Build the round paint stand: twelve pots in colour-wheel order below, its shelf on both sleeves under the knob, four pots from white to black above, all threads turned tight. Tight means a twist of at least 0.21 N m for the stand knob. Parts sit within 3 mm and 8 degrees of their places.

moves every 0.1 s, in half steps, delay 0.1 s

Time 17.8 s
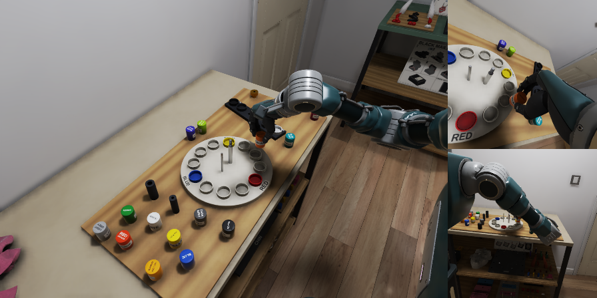C544 R522623387500600499447501585023t515528624i524565625m506565625r490542556l478542551e608611378

R491524491
R501518498
R501512498
hold
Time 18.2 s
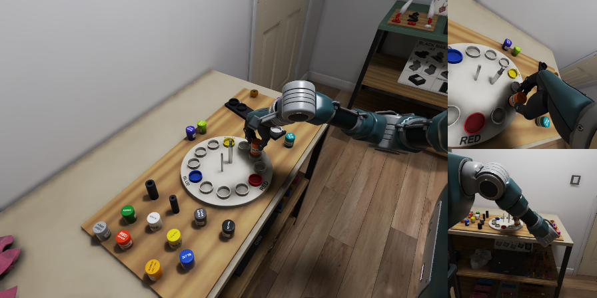C544 R521627386500600499447501585023t515528624i524565625m506565625r490542556l478542551e609613377

hold
hold
R500502497
R501506498
R501510498
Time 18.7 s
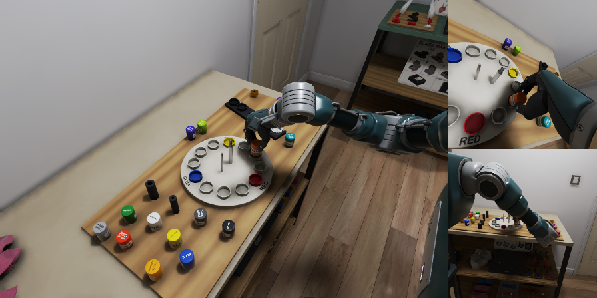C544 R521628386500600499447501585023t515528624i524565625m506565625r490542556l478542551e609613377

R501510498
R500510497
R501510496
R501512496
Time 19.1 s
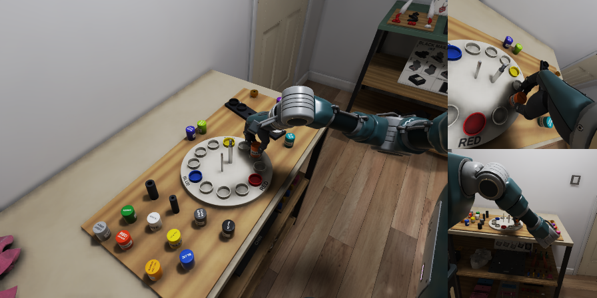C544 R521631386500600499447501585023t515528624i524565625m506565625r490542556l478542551e610614376

R500510497
R500506497
hold
hold
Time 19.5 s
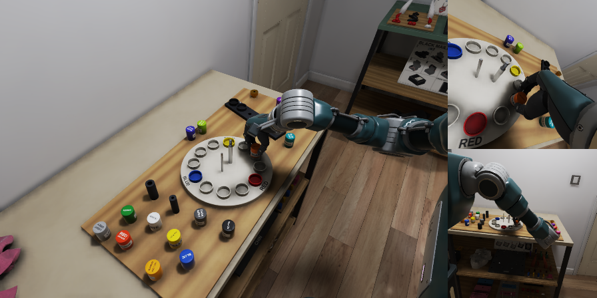C544 R521632386500600500447500585023t515527624i524564625m506565625r490542556l478542551e611614376

R500498497
hold
R500500497
hold
Rt504524492i498487496m499488496r500501500
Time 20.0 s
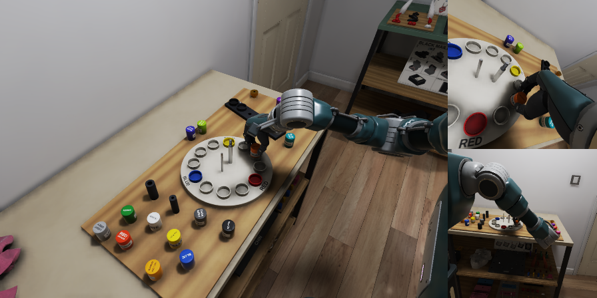C544 R521632386500600499447501585023t515528624i524564625m506565625r490542556l478542551e610614376

R501500498t502511497i499494498m500495498
R501502498502500501500t499500500i500501500m501500500r500499500
Rt499499500m501501500r500499500
R502502497t499499500i500502500m500502500
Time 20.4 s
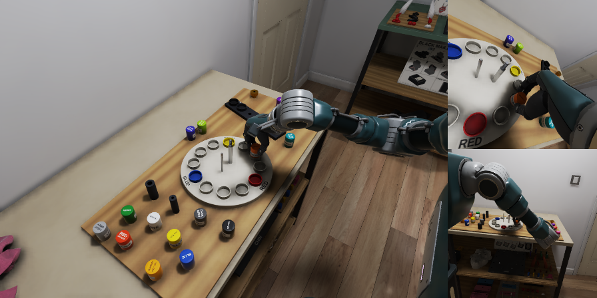C544 R521632386499600500447500585026t515525624i524566625m507566625r490542556l478542551e611614376

R501498498t500499500i500502500m500503500
R501490498t500497500i500504500m500504500
R500476497t500491500i500510500m500509500r500500503l501498502
R501464496t500491500i500510500m500510500r500499503l501498505
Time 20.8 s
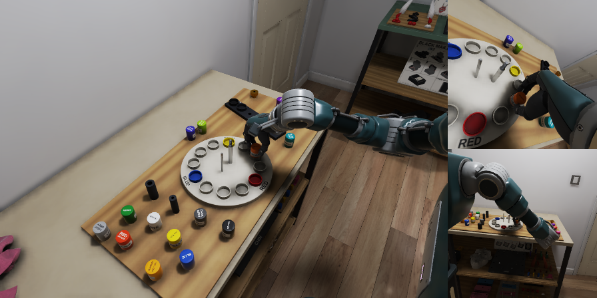C544 R521630386500600500447500585035t515522624i524571626m506571625r490542557l478541551e610614376

R518464506m500507500r500499507l500499504
R542472521l500499506
R568482535500504500500
R585490543500506500500r500500502l501499504
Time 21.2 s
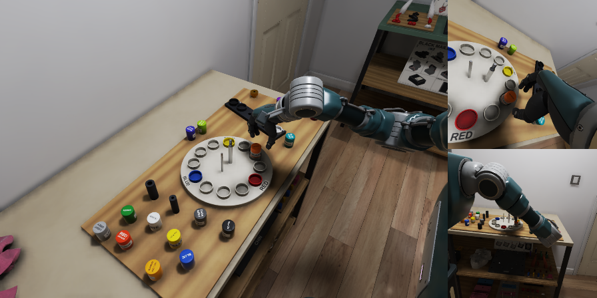C544 R528624390499600500448500585048t515515624i524578625m507578625r490541563l478539558e617610378

R591496544500506500500r500500502
R588500542501506498500r500500502
R571506535
R553514526
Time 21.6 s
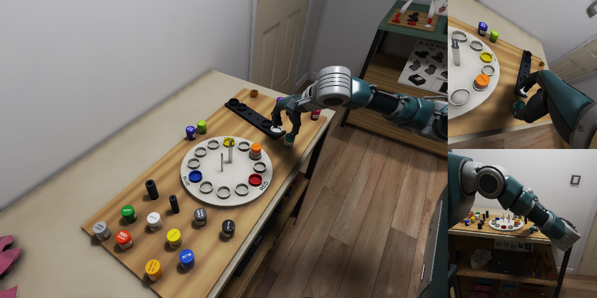C544 R546625399500600500451500587048t515515624i524578625m507578625r490541566l479539560e638600376

R529522514500502500500
R512524504
R501522498
R500516497
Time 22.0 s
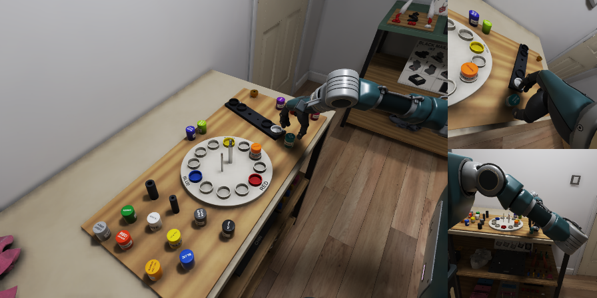C544 R550629401500600500452500588048t515515624i524578625m507578625r490541566l479539560e643599373

hold
hold
hold
R498514499t500504500i499496500m500496500e504498498
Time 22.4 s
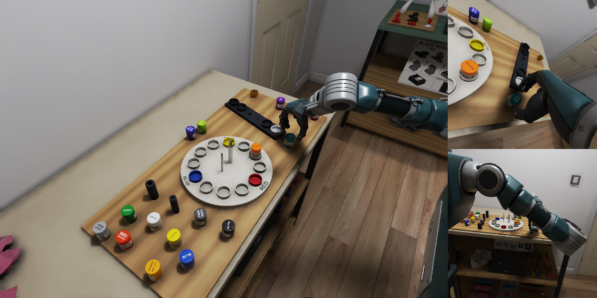C544 R550630402500600500452500588048t515515624i524578625m507578625r490541566l479539560e643600373

R498528499t500510500i499490500m500491500
R498534499t500512500i500488500m500488500
R500528497t500511500i500487500m500488500
R501518496t500510500i500494500m500495500
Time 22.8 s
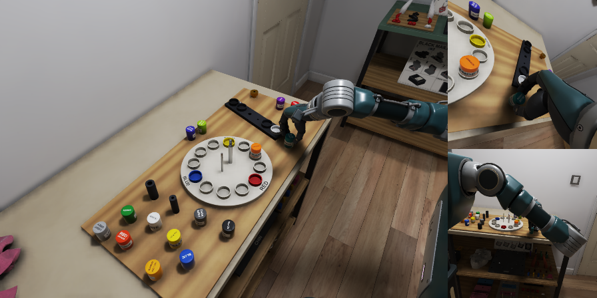C544 R550636402500600500452500588026t515526624i524566626m507566625r490541566l479539560e644601371

Rt500499500i500499500m500500499
R501502496498500499500t501510497i499494498m500496498r500500499l500501499
Rt502520493i498489496m499490496r500500497l500500497
Rt503527490i498485495m499487495l501500497
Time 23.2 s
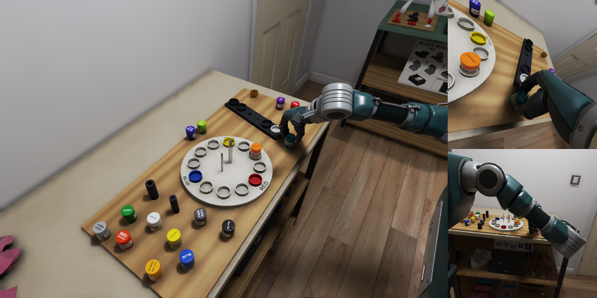C544 R550637402500600499452501588024t515527624i524565626m506565625r490541564l479539559e644601371

R501496498r500500497l501500497
R501486498t503526491i498484495m500487495r500500497l501501497
R498474499i497484495
R498456499r500500497l500500498
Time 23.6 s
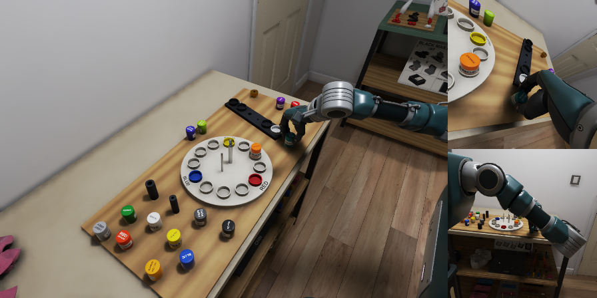C544 R550635402500600499452500588022t515528624i525564625m506565625r490541561l479540555e643601372

R498440496l500500498
R490418493r500501497l500500498
R475408490
R453412483500498500500
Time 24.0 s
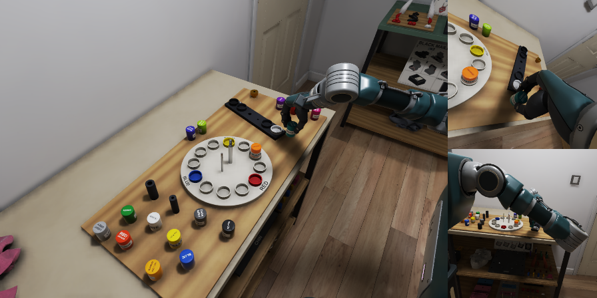C544 R548620401500600500452500588022t515528624i524564626m506565625r490541558l479540553e639597378

R433428476500496500500r499501499l500501499
R417450471498492499500
R405468468500490500500
R400480467500490500500r500501499l500501499
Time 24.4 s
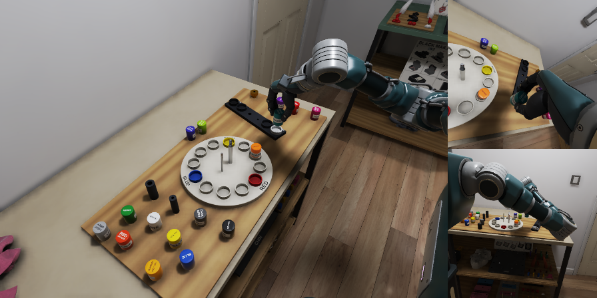C544 R532609396501600499448501585022t515528624i524564626m506565625r490542557l479541552e617599386

R399488466500490500500
R399490466500490500500
R400492464500488503500
R402490465500488503500
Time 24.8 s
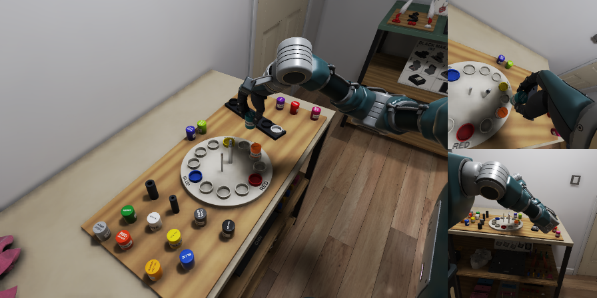C544 R510607389501600499442501581022t515528624i524564626m506565625r490543556l478542551e593602386

R400492467502490501500
R400494467500490500500
R402500465499490502500
R405514468500492503500
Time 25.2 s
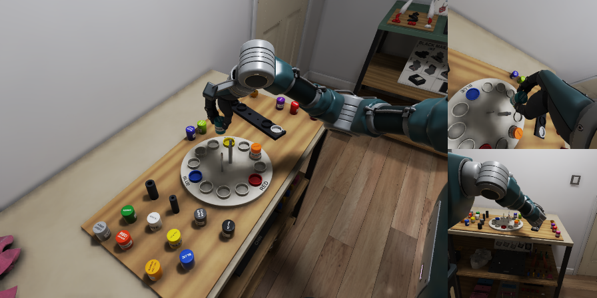C544 R490606383501600499436502577022t515528624i524564626m506565625r490543556l478542551e573601382

R414534469502494501500
R435560477502496501500
R459576485
R483576493e514524488
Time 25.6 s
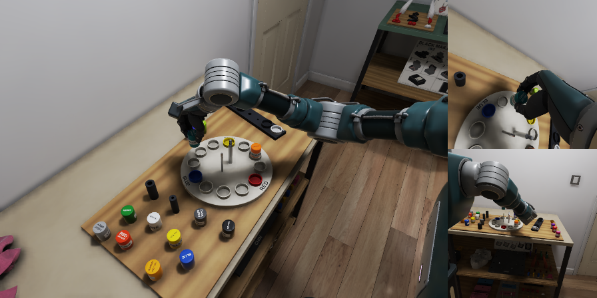C544 R475617379501600499433501575022t515528624i524564626m506565625r490543556l478542551e565604376

R496562495
R503546500
R501532498
R501520498
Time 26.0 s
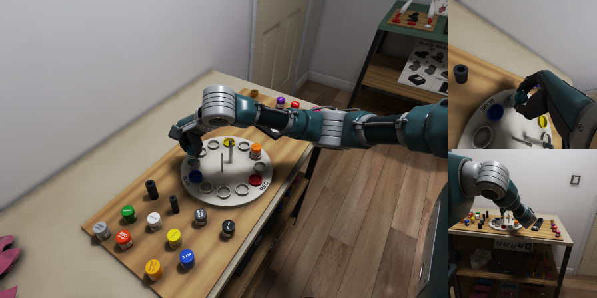C544 R475627378500600499434501575022t515528624i524564626m506565625r490543556l478542551e568607375

R500510497
hold
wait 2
R501500496500498500500
R501504496
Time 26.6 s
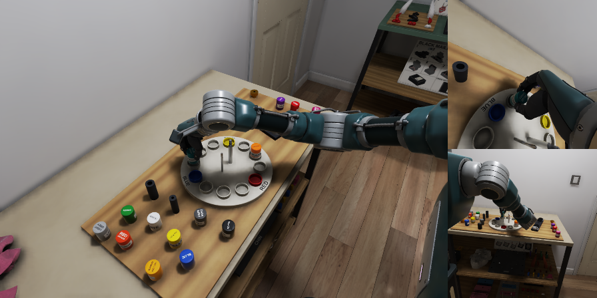C544 R475629378500600499433501575022t515528624i524564626m506565625r490543556l478542551e569608375

R501508496502498501500
R501510496t504527490m499488496
R501510496
R501510498
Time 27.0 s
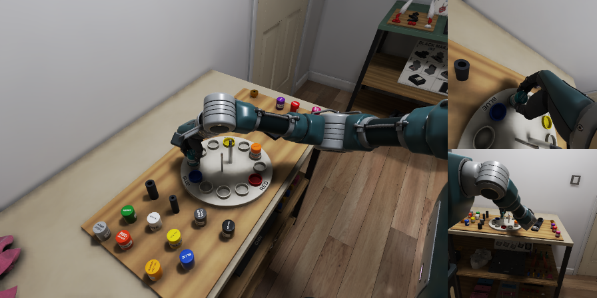C544 R475631378500600500433500574022t515528624i524565626m506565625r490543556l478542551e570609374

R501512498
R500510497
hold
hold
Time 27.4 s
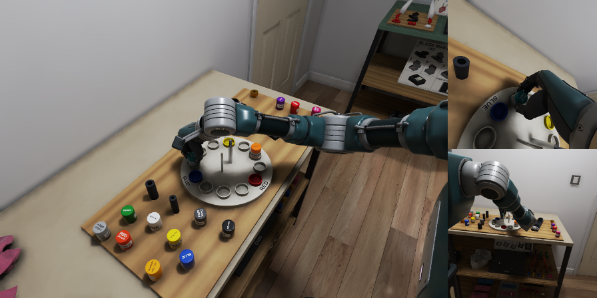C544 R475633378500600500433500574022t516528624i524565626m506564625r490543556l478542551e570609374

hold
hold
Rt502519494i498488496m500492497
Rt500506499i499497499m500498499
Rt500499500i500501500m500501500
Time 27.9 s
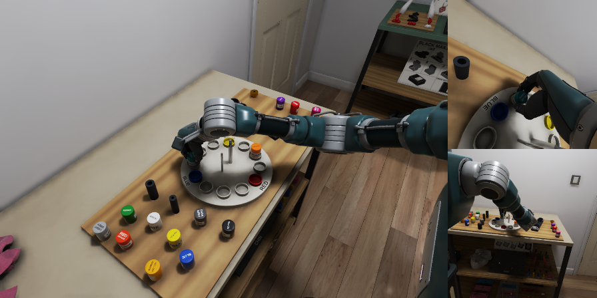C544 R475633378500600500433500574023t515527624i524565626m506565625r490543556l478542551e570609374

Rt500499500i500502500m500501500
R502494497t500499500i500502500m500502500
R502486497t500499500i500502500m500502500
R500472497500498500500t500495500i500506500m500506500r500499502l500499501
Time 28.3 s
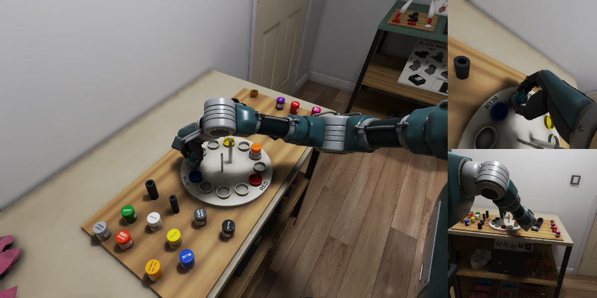C544 R475632378500600500432500574028t515525624i524568626m506567625r490543556l478542551e570609374

R496462495t500490500i500511500m500511500r500499504l500499504
R484460478l500499503
R466464458500498500500r500499506l501499505
R446476436500494500500t500498500m501502500l500500503
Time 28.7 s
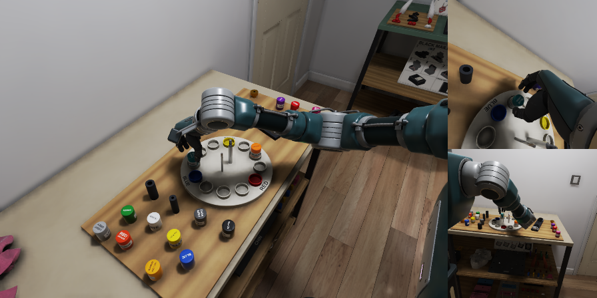C544 R471625374500600500431500573048t515516624i524578626m506578625r490541561l478540555e564607373

R433488422501492498500r500499505l500500503
R429498414500490500500r500500502l500500502e429486458
R429500414500490500500r500500502
R430502416500490500500
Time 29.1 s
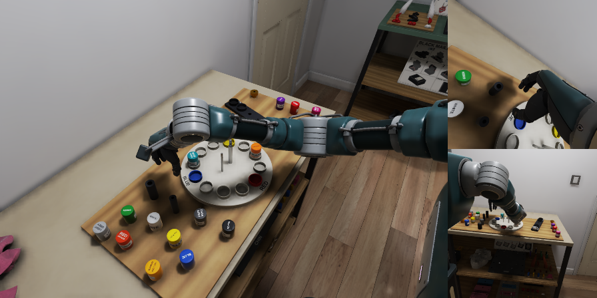C544 R457624358500600500427501568049t515515624i524579626m507578625r490541565l478540558e550604365

R428500415502490501500l501500501
R433504416502490501500
R436506421499490502500l501499501e447470454
R449514438e458466472
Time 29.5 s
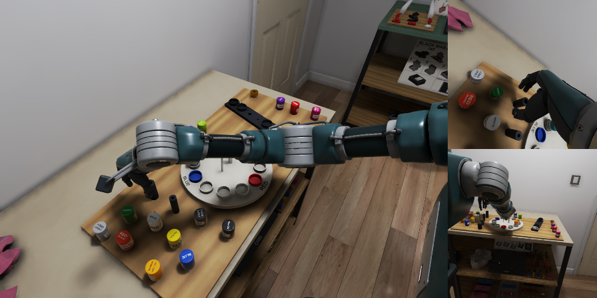C544 R443625341501600500422501563049t515515624i524579626m507578625r490541566l479540559e537600353

R463518458e471468486
R482524477502498501500e486484495
R496522492e498492503
R501518498e501494508
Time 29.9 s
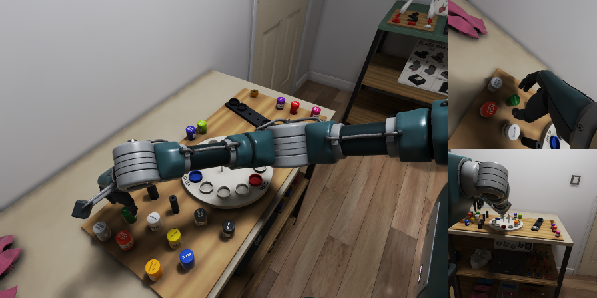C544 R437629335500600500421500561049t515515624i524579626m507578625r490540566l479539560e534596352

R503512500e501494508
hold
hold
R501498498
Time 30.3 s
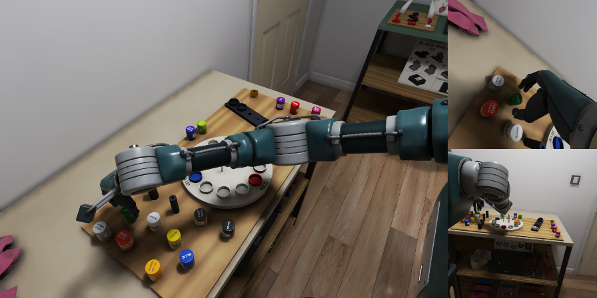C544 R438631336500600500421500561049t515515624i524579626m507578625r490540566l479539560e534595353

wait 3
R501510498500502500500t500506500i500494500m500494500
R501522498499502502500t500511500i500488500m500489500e500498503
R501526498t500512500i500487500m500488500e500496507
R502522501t500511500i500488500m500488500e500494507
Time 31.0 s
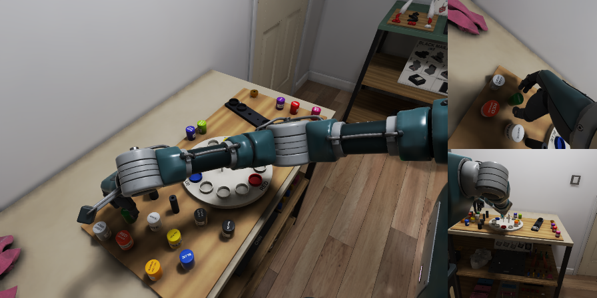C544 R438634336500600500422500562034t515522624i524570626m507570625r490540566l479539560e534595354

R501514498t500509500m500495500
Rt500503499i499496499m500498499
Rt501514496i498492497m499494497r500500498l500500498
Rt503524491i498488495m499489495r500500497
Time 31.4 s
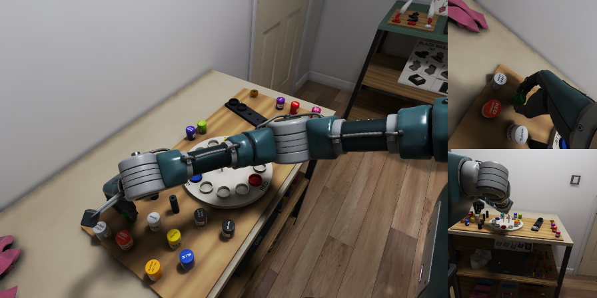C544 R437636336499600499422500562025t515526625i524565626m507566626r490540566l479539559e534594354

R502502497t503527490i498486495m499488495l501500497
R503490500t503528490i498484495m500486495r500500497
R503476500r500500497l501501497
R503452500r500500497
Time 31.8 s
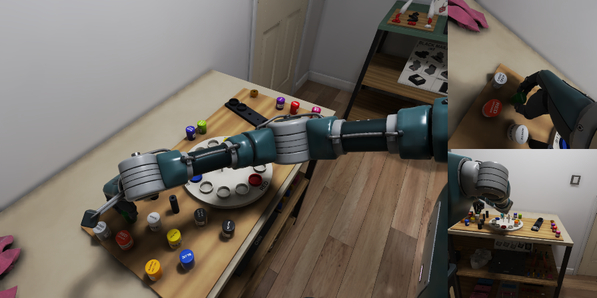C544 R438635336499600499422500562022t515528624i524564626m506565625r490540562l479539556e534594355

R505436504m499486494r500500497l500500498
R519424521t503527490i497486495r500500497l500500498
R536424546t503526491m499487495l500500498
R555444567e540486567
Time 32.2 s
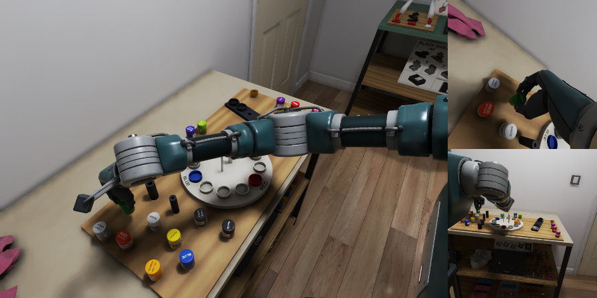C544 R440622339499600500422500562022t515527624i525564626m506565625r490540559l479540553e536590360

R564468582t503525492r499501498l500501499e556494573
R571488589500498497500e569504572
R571498589e574508564
R570502588t503524492i498487496m499488495r500501499l500501499e576508558
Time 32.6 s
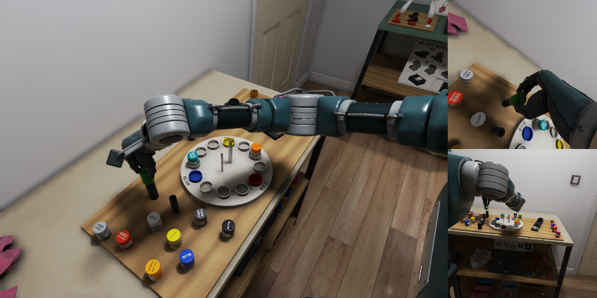C544 R453616356500600499421500562022t515527624i524564626m506565625r490541557l479541552e549590375

R568502587e579504555
R568502587r500502499e581502549
R568504587t502524492e581498545
R566510583
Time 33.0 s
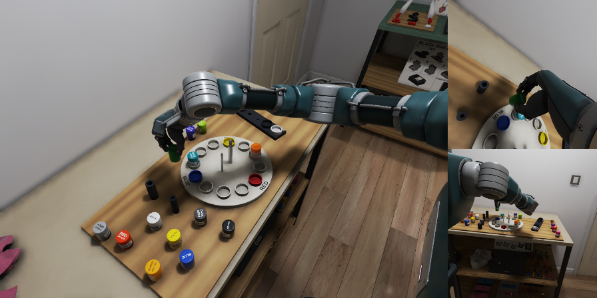C544 R467616375500600499421500561022t515527624i525564626m506565625r490542556l478542551e566590386

R561518576
R544532555
R526542529
R510540510
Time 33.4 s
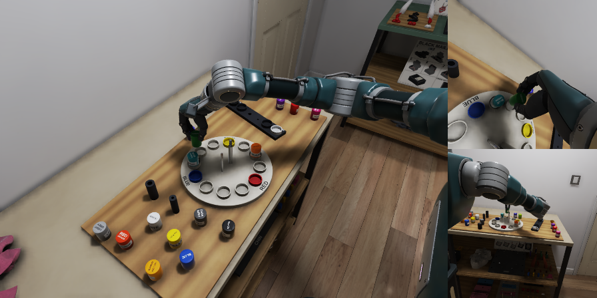C544 R478622389500600499421501561022t515527624i525563626m506565625r490543556l478542551e578592389

R503530502
R501518498
R500512497
hold
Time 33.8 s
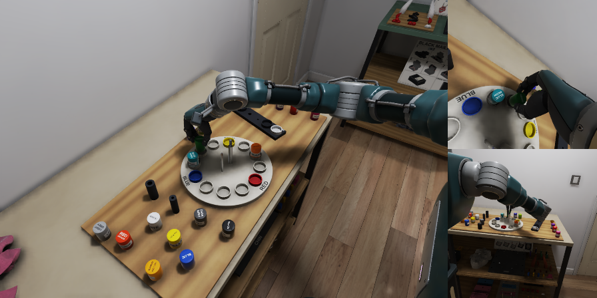C544 R479627390500600499421501561022t515527624i525563626m506565625r490543556l478542551e580594389

hold
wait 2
R502502497
R501506496502500501500
R500510497
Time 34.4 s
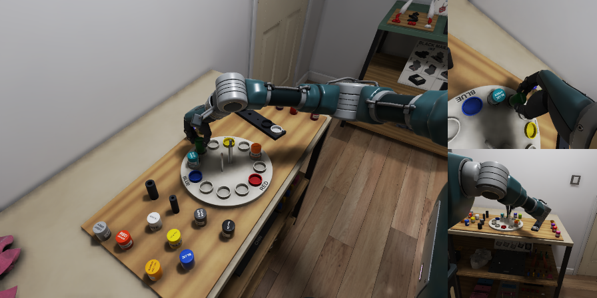C544 R479628390500600499421501561022t515527624i525563626m506565625r490543556l478542551e580594389

R500510497
R501510498
R501510498
R501510498
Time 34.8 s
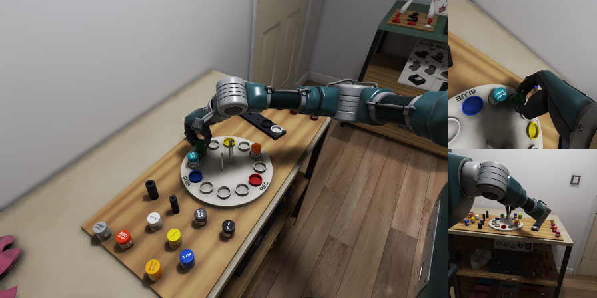C544 R479631390500600500421500561022t515527624i525563626m506565625r490543556l478542551e580595388

R501508496
hold
hold
R500498497500500500500
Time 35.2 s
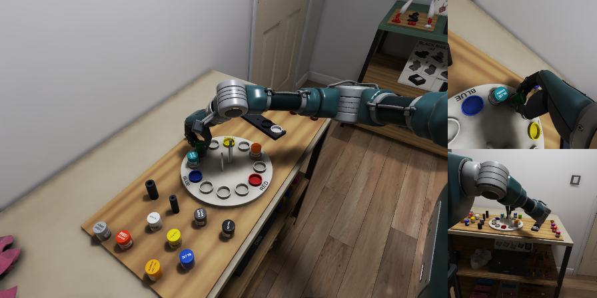C544 R479631390499600500421500561022t515527624i525563626m506565625r490543556l478542551e580595388

hold
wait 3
R502502497t501514496i498493498m500494498
R502504497t500501500i500499500m500499500
Rt500499500i500501500m500501500
